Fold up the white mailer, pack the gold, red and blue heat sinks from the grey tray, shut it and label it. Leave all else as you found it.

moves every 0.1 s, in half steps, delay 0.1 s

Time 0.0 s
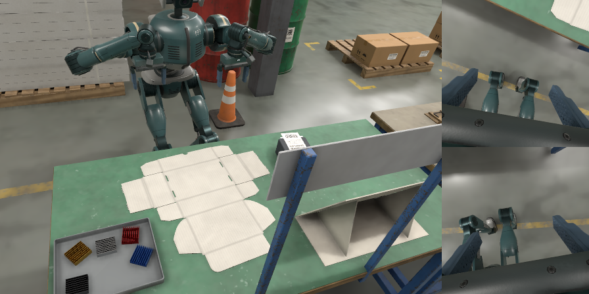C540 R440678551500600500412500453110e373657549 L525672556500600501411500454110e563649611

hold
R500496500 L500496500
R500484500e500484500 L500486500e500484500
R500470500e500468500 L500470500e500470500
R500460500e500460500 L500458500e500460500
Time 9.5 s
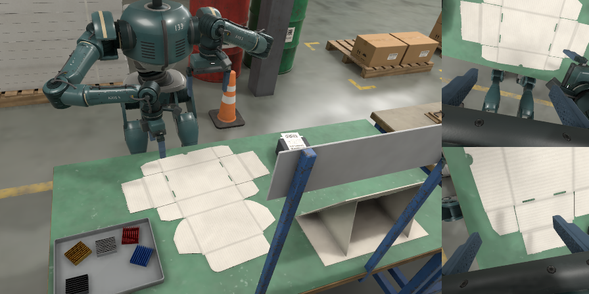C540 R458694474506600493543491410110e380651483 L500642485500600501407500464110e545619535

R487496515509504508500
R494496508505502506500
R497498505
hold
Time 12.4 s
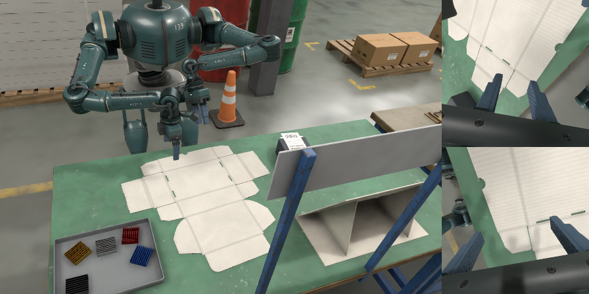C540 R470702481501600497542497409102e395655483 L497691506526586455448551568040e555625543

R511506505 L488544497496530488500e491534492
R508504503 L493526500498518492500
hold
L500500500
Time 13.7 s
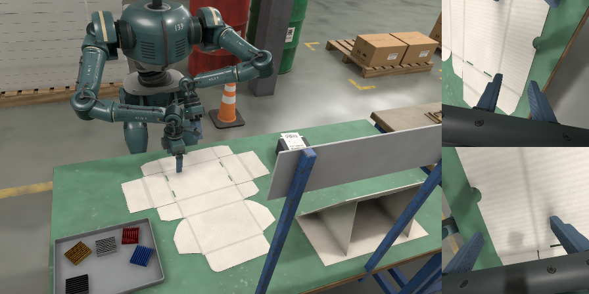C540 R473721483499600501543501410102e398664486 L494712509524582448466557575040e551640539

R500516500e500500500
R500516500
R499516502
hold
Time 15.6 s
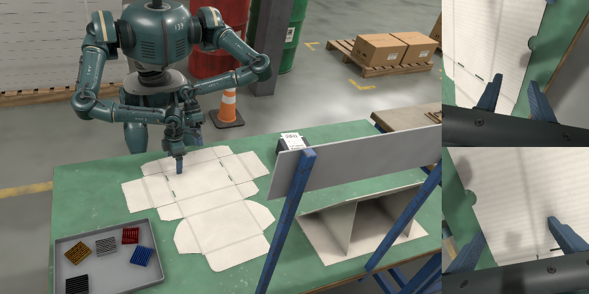C540 R473723483501600498542498409096e398664486 L495719507524582448465557574040e550643539

R497504505525500512496 L504512491
R497502505529500515500 L503508492
R497504505529500515500 L504502491
R497508505520500509500 L511500476
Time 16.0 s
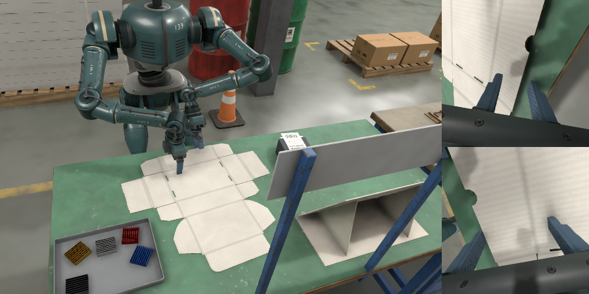C540 R473720482495599512542513410094e401663486 L495720506524582448466557575040e550643539

R495512507513500506496 L515500467
L510500478
R496514509507500505496 L508500484
hold
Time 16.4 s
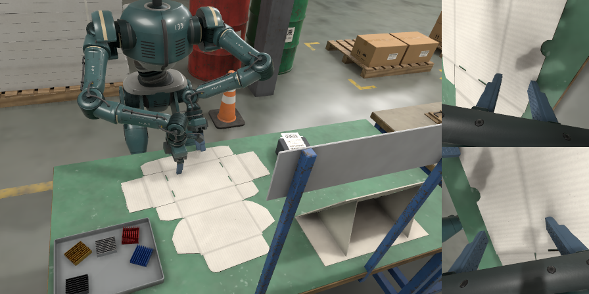C540 R473720482493598516541518411086e404662486 L497720502524583449465556575041e551642540

R495512511508498503496
R495512511
R495512511509498504496
hold
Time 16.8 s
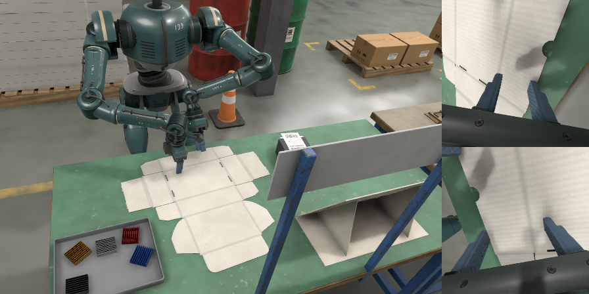C540 R473720482493598516542518411081e403662486 L498720501524583449465556575040e552642540

hold
R496498509496502499500 L502496497
R497488508485504494521 L499488502
R499490504480504491500 L492490519497502501500
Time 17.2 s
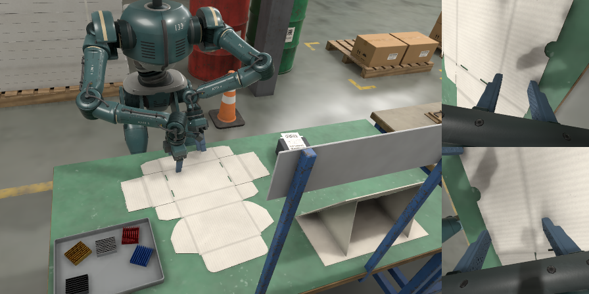C540 R473720483494599512541513410079e402662486 L498719501524582449465557575040e552642540

R499498504482502490500 L487498533497504501500
R499506504491500496500 L491506523
R499510502 L495508507
R500514500500500500500 L500506500
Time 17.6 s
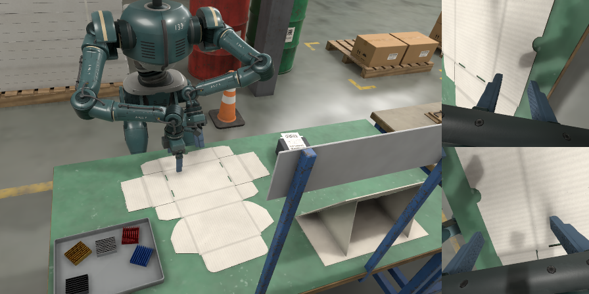C540 R473720484499600501540501408102e398663486 L496719506523582447466557575040e552643540

R500516500
R500518500
R500518500
R499516502 L500502500
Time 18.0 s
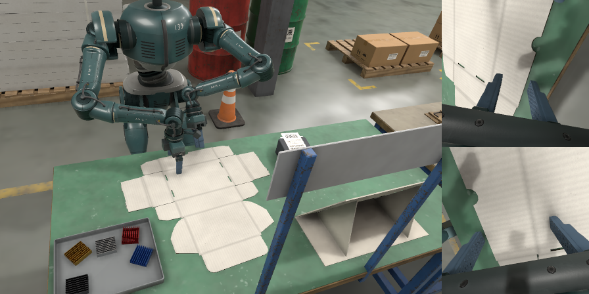C540 R473722483500600501540501408101e398664487 L496719506523582447467558575040e552643540

R499516502 Le498494496
hold
hold
R499514502503498502496
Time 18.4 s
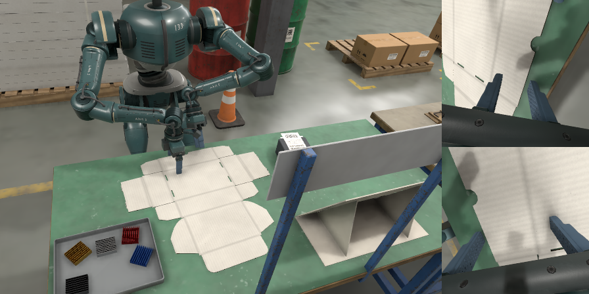C540 R473722483501600499540499408101e398664487 L496720506523582447467557575040e551642540

hold
R498514503506498502496
hold
hold
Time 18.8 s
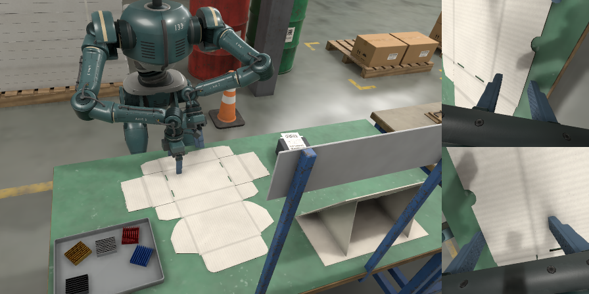C540 R473723483501600498540498408098e398664487 L496719506523582447467558575040e551642540

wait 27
R499514502507500505500
R500510500516500508500
R500506500525500512500
R498504499530500513500
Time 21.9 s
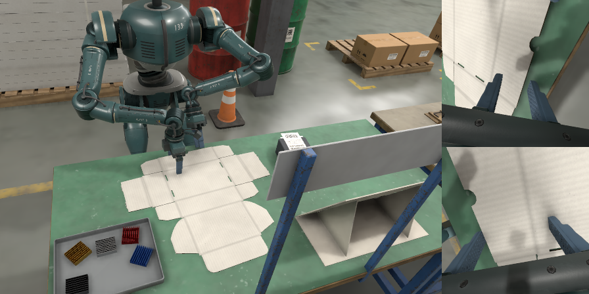C540 R473722483498600504540504408097e399664487 L496719506523582447467558575040e551642540

R497504501528500512496
R497508505520500509496
hold
R495514507508498503496 L500500500
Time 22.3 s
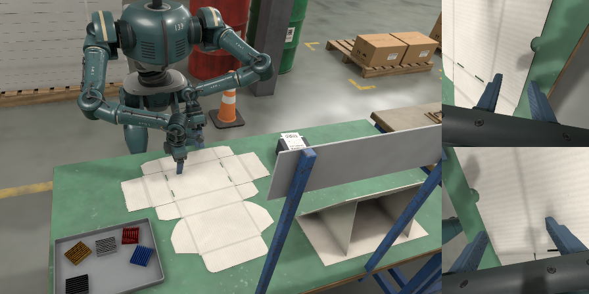C540 R474720482493598517539518410089e404663486 L496720506523582447466557575040e551642540

hold
R496514509507500505496
hold
R496512509507500505496
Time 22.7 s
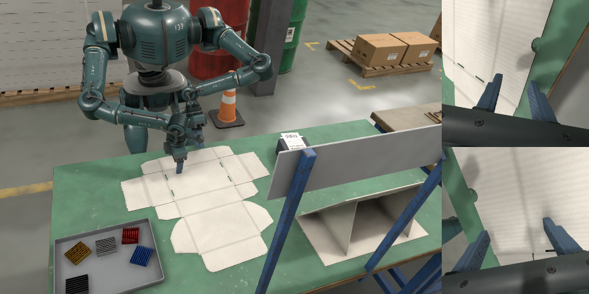C540 R474720482493598517540518410082e404663487 L496719506523582447467557575040e551642540

hold
hold
R495498507495500497500
R495488507484500492523 L502500501501502498500
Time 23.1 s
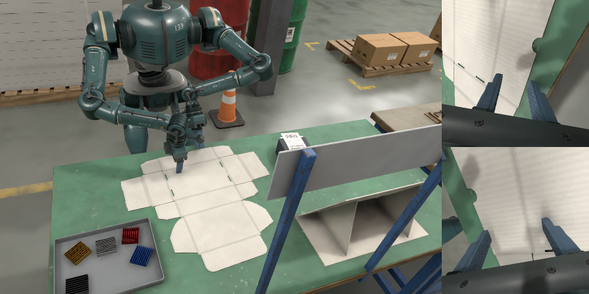C540 R474720482493598516539518410078e404663487 L496719506523582447466557575040e551642540

R497490508478502490500e473490494 L501500503
R499500512477502491500 L501500503
R500508507486500495500
R499510502
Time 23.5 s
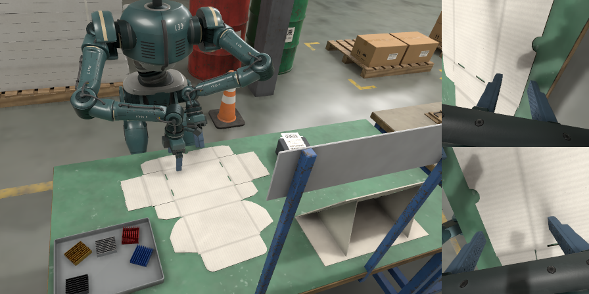C540 R473719484500600500539500408101e398662486 L496719506523582448468557575040e551642540

R498512499
R500516500
R500522500
R499524502
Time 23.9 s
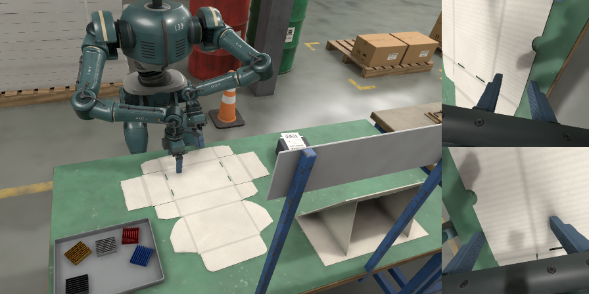C540 R473722484500600499539500408101e398663486 L496719506523582448468557575040e551642540

R499522502
hold
hold
R499520497504500501493
R502520494
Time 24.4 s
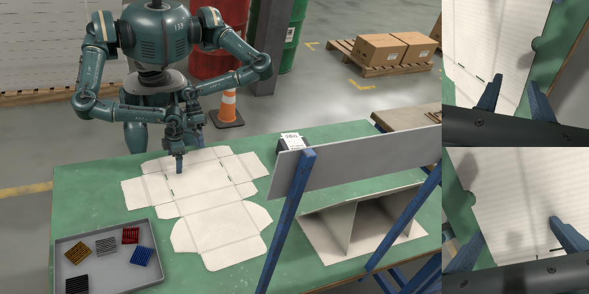C540 R473723484501600498539497408101e398664486 L496719506523582447468558575040e551642540

hold
hold
L501502498
R499520497507498505500
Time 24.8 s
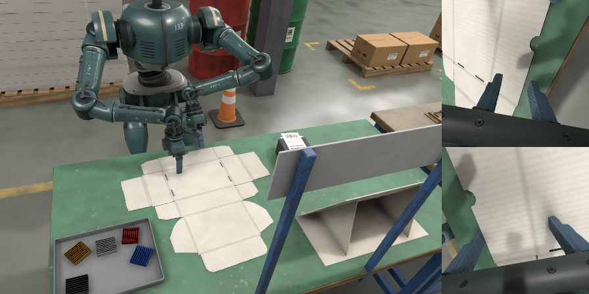C540 R473723484501600498539497408098e398664486 L496719507523582447468558575040e551642540

R499516497516498508506
R499510497527500511500
R498508499531500514500 L502502497
R498508499531500514500 L504502491
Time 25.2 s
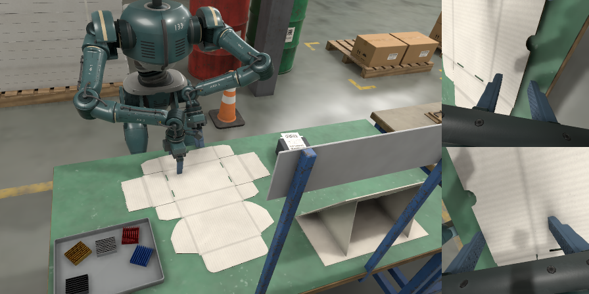C540 R474721483497600507539508408097e400663486 L496719507523582447468558575040e551642540

R497512501522500510500 L511500476
R497518501513500506500 L515500467
L511500476
L504502491
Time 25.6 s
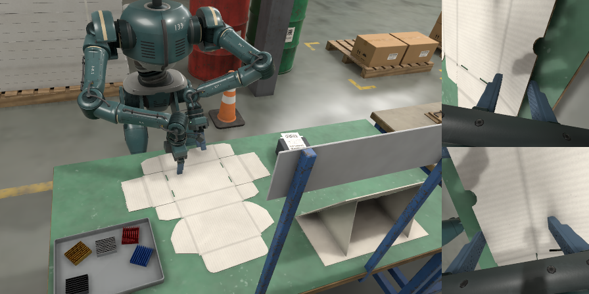C540 R474720483493599516539517410096e404662486 L498719502523582447468558575040e552641540

hold
hold
R494518505509500504510 L505492493
R494518508509500504504 L506480487502500501496
R493520507 L509470480507500505500
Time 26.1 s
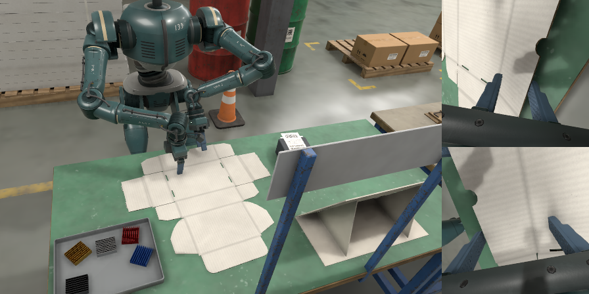C540 R474720483493598516539518410102e404662486 L499718501523582448467557576041e553640541

L510466475516500508488
L514468469522500510500
L516476462525500512492
L517488461527500514500
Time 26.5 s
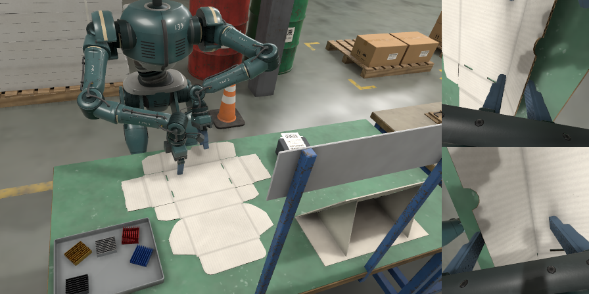C540 R474720483494599516539517409100e403662486 L501712497518590460465543583026e556634543

L517502461528500512495e493488495
L514530466530500513500e489506488
L510552475527500514500
L505550489522498510500
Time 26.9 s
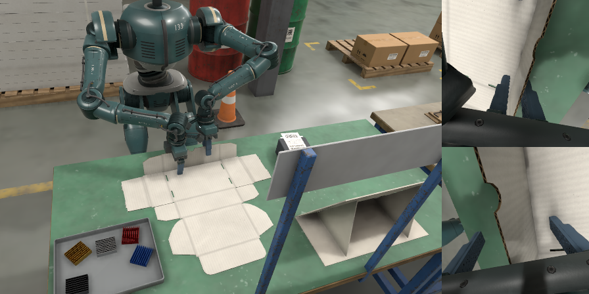C540 R474720483494599516539517409100e403663486 L503715490508598481462520590019e555632542

L499536502517500507500
L498520503509500504500
hold
hold
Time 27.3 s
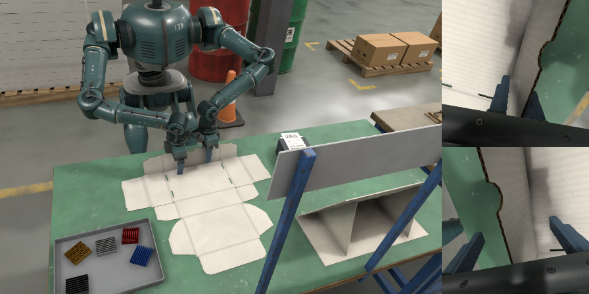C540 R474720483494599516539517409100e403662486 L503721490504600492461509592018e553637541

L501502498502500501482
hold
hold
hold
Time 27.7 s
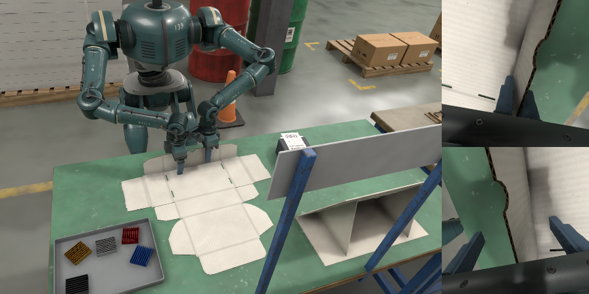C540 R474720483494599516539517410100e403662486 L503721490504600491461509592005e553637541

hold
L499502502502498501500
hold
hold
R490498508
